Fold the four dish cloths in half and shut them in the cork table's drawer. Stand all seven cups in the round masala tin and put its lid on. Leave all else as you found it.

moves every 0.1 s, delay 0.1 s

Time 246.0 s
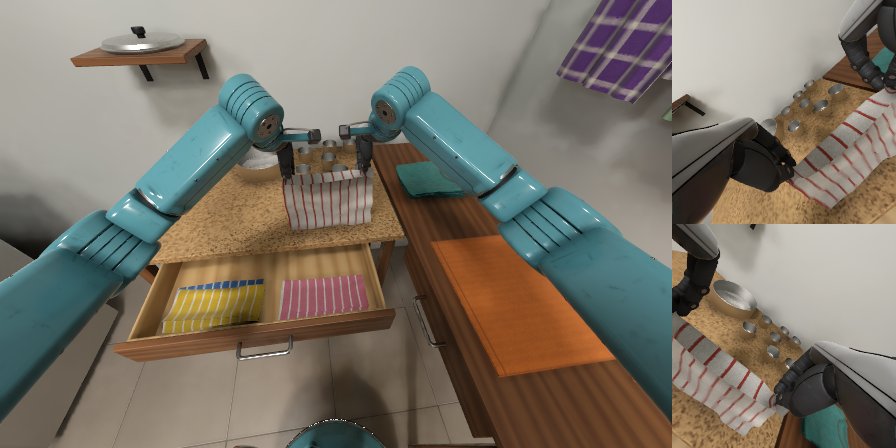C546 R514582374497600501485498599000t509544622i518552624m505557625e570558302 L470581366503600504514504401000t514454622i521447625m503448624e422565296 E500547

L500498501
hold
hold
hold
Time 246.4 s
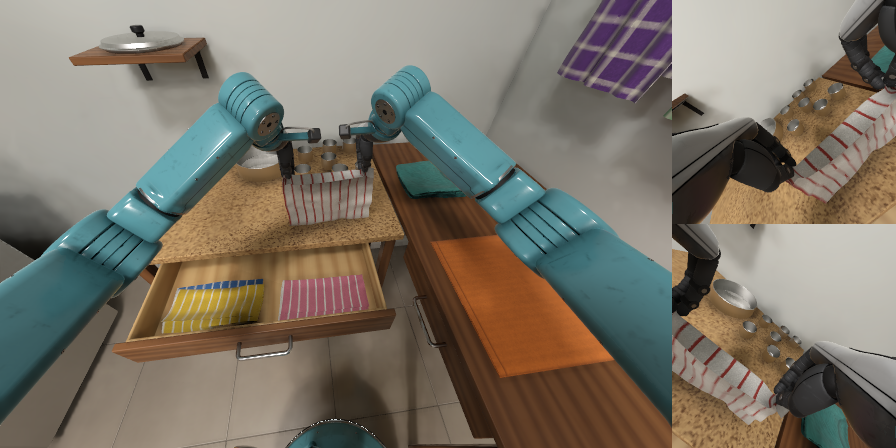C547 R514581374497600501485498599000t509544622i518552624m505557625e569559302 L470581366504600504514503401000t514454622i521447625m503448624e423565296 E500547

R500495499 L499495499
R500490497 L498491498
R499488496 L498489498
R499489496 L498489499
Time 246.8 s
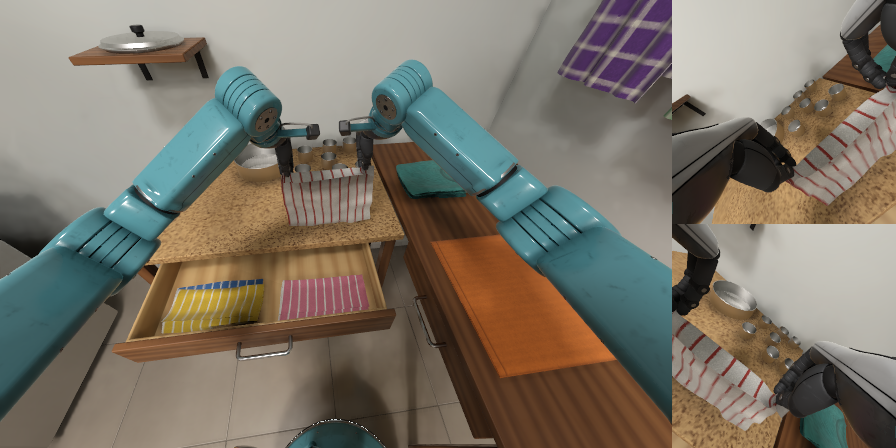C547 R514579373497600501485498599000t509544622i518552624m505557625e569558302 L470579365503600503514503401000t514454622i521447625m503448624e422564296 E500547

R499489497500500501500 L498488499
R500489497 L498488499
R500489497 L498489498
R499489497 L498490498499500500500
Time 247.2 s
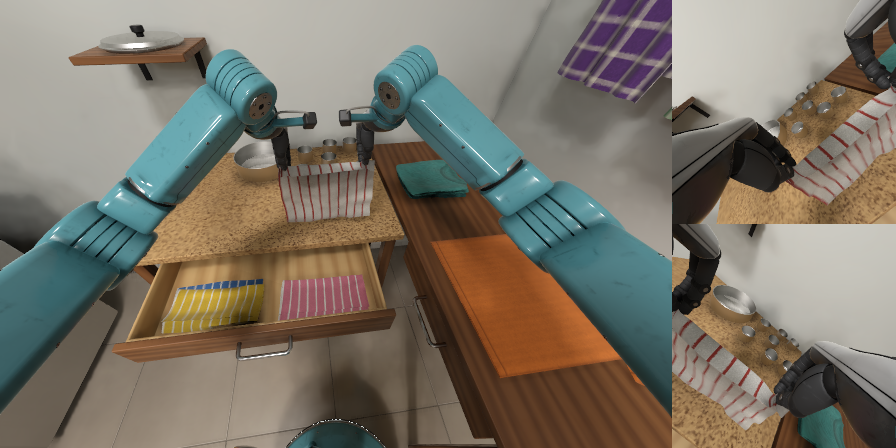C547 R514574372496600502486498599000t509544622i518552624m505557625e570556302 L469574365504600504514503401000t514454622i521447625m503448624e422562297 E500547

R499493498 L499494499
hold
hold
hold
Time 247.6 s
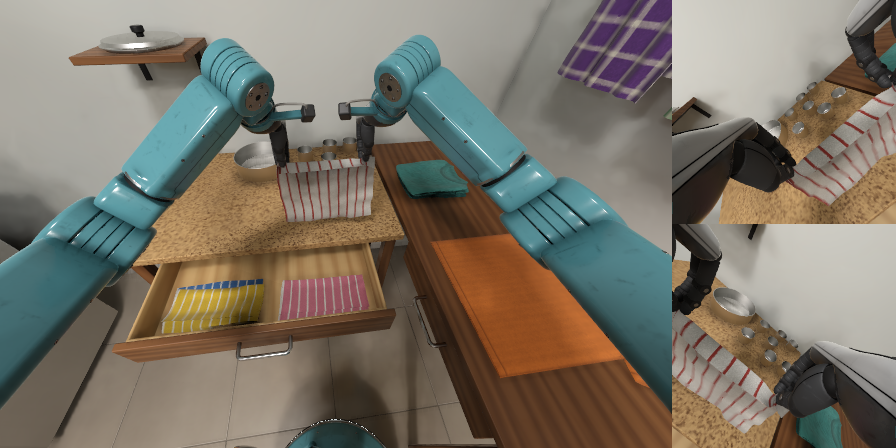C547 R514572371496600502486498599000t509544622i518552624m505557625e570555303 L469572364504600503514502401000t514454622i521447625m503448624e422560297 E500547

hold
hold
hold
hold
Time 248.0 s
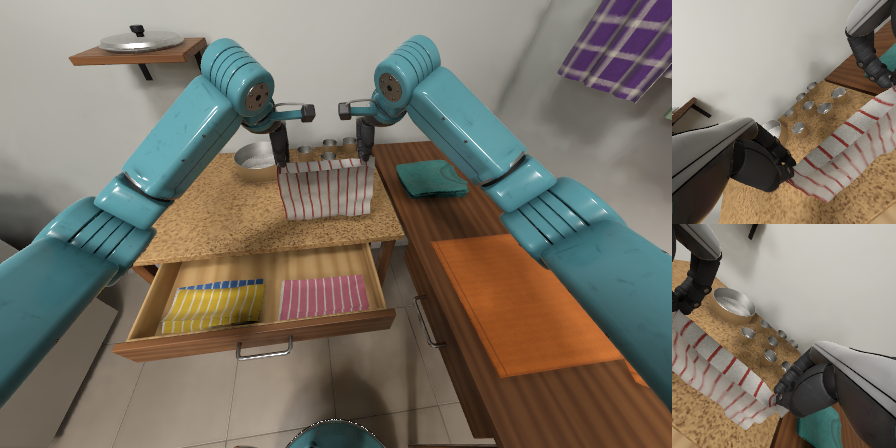C547 R514572371496600502486498599000t509544622i518552624m505557625e570555303 L469572364504600503514502401000t514454622i521447625m503448624e422560297 E500547

hold
hold
hold
hold
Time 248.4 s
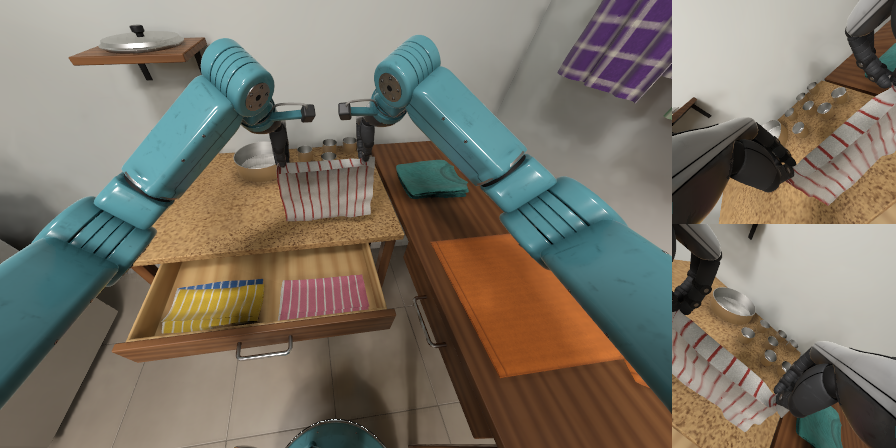C547 R514572371496600502485498599000t509544622i518552624m505557625e570555303 L469572364504600503514502401000t514454622i521447625m503448624e422560297 E500547

hold
hold
hold
hold
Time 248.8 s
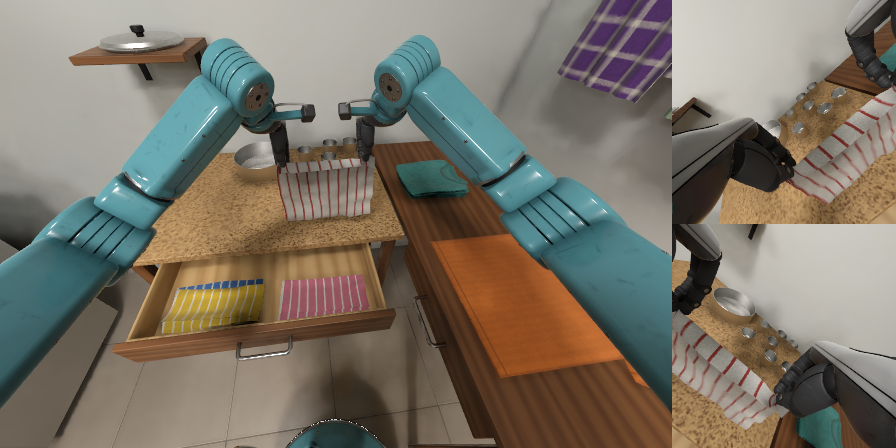C547 R514572371496600502485498599000t509544622i518552624m505557625e570555303 L469572364504600503514502401000t514454622i521447625m503448624e422560297 E500547

hold
hold
R499500492 L499500492
R498501484 L498501484
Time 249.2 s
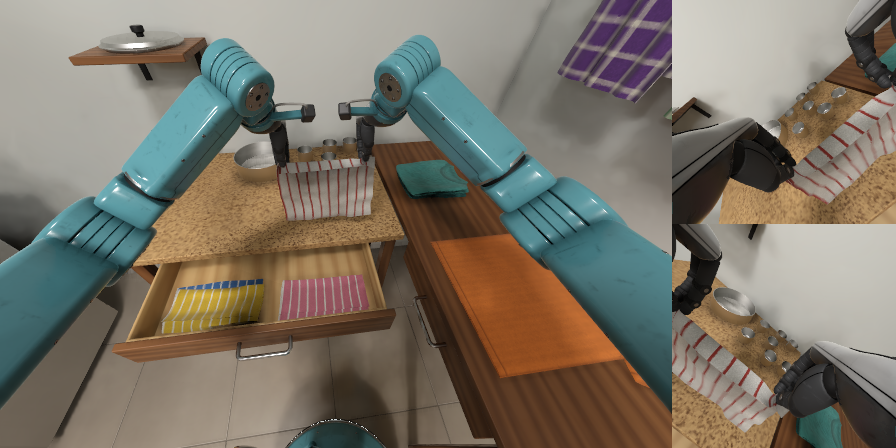C547 R513572370496600502485498599000t509544622i518552624m505557625e570555302 L469572363504600503514502401000t514454622i521447625m503448624e422561297 E500547

R498502481 L497502481
R498503481 L498503481
R498503481 L498503481
R498502481 L497502481
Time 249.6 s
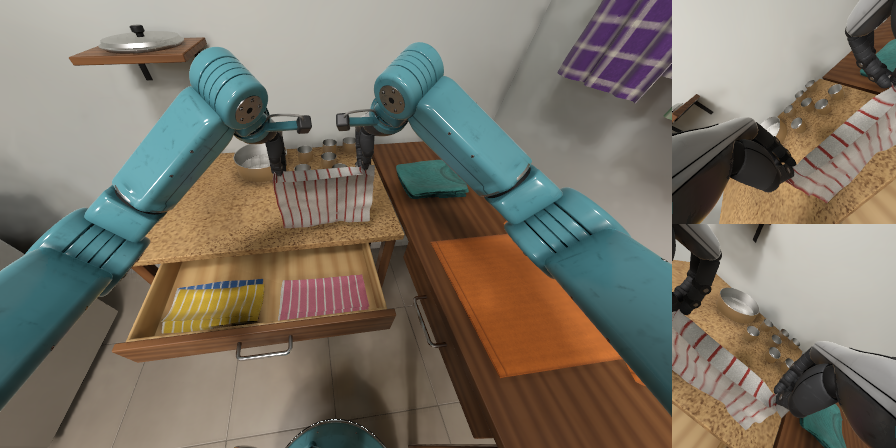C547 R513573363496600502486497599000t509544622i518552624m505557625e572558301 L468573356504600503514503401000t514454622i521447625m503448624e419564295 E500547

R497502481 L497502481
R498503481e507504497 L498503481e489502495
R498504481 L498504481e486498496
R498504481 L498504481e484495496
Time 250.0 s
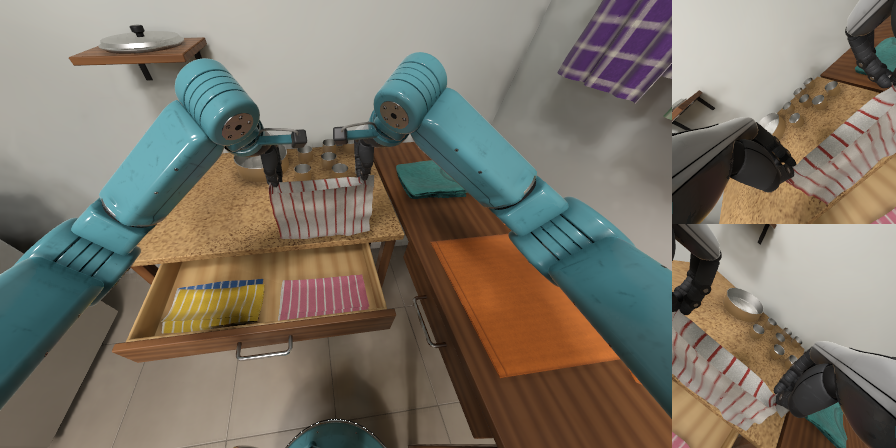C547 R512574355496600502486497599000t509544622i518552624m505557625e575561300 L467574348504600503514503401000t514454622i521447625m503448624e415566293 E500547

R498506481 L498506481e484495495
R499508482 L499508482e485495495
R499511482 L499510482e485495495
R499512482 L499512483e485495495
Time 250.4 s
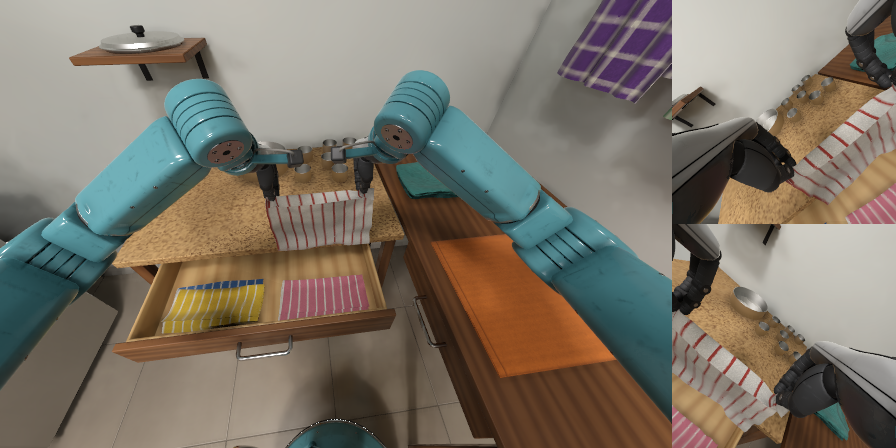C547 R511577347496600502486497599000t509544622i518552624m505557625e577564299 L467577340503600503514503401000t514454622i521447625m503448624e409564291 E500547

R498512482 L499512483e486495494
R499511483 L499511482e487495494
R499511483 L499511482e487494495
R499512482 L499512482e488494496
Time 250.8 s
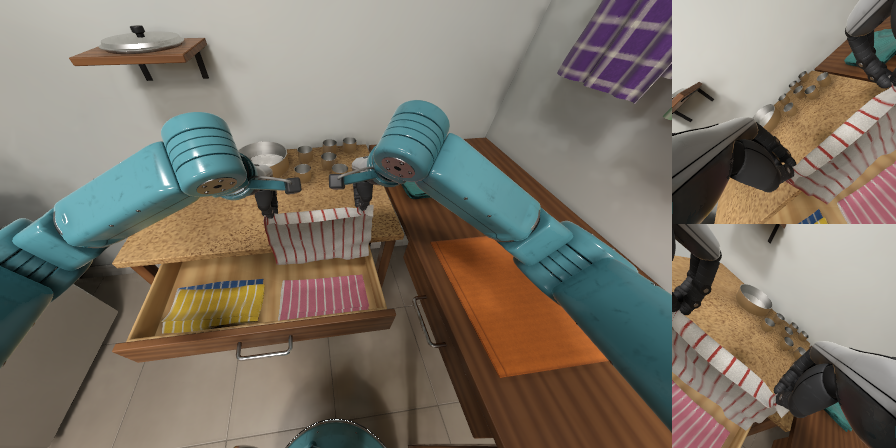C547 R511582339496600502486498599000t509544622i518552624m505557625e579568297 L466582333504600503514503401000t514454622i521447625m503448624e403562288 E500547

R499512482 L499512483e489494496
R499512483 L499511483e492499495
R499512483 L499511483e494504494
R499512484 L499512484e496507495
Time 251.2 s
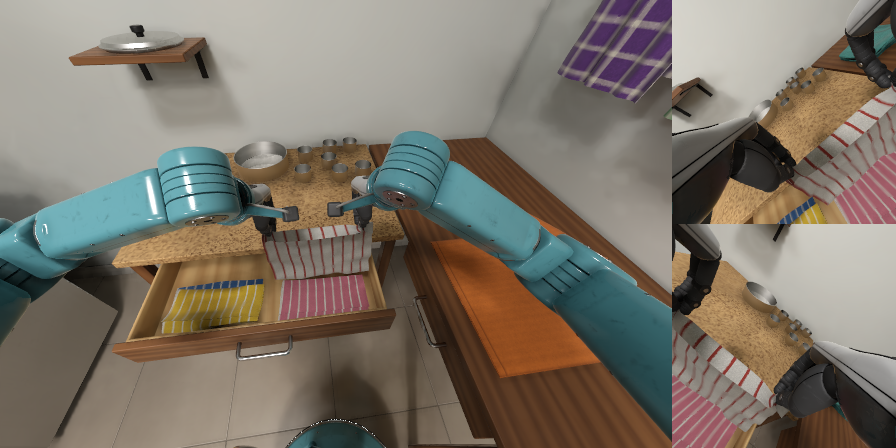C547 R511588331496600502485498599000t509544622i518552624m505557625e581574294 L466588324504600503514502401000t514454622i521447625m503448624e398561286 E500547

R499512487 L499512487
R499512489 L500512489
R500511491 L500512491
R500511491 L500512492
